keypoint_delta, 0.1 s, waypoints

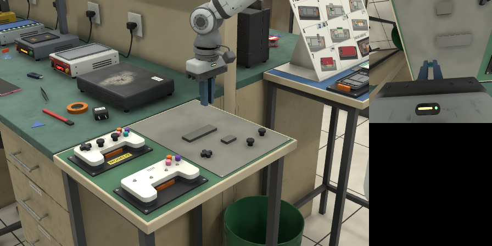R 48 505 1165, 0 100 1, -74 0 -67, 12. Camera 569, -1 44 90, 100 3 0

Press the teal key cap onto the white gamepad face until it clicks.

R469491389496499496504499502
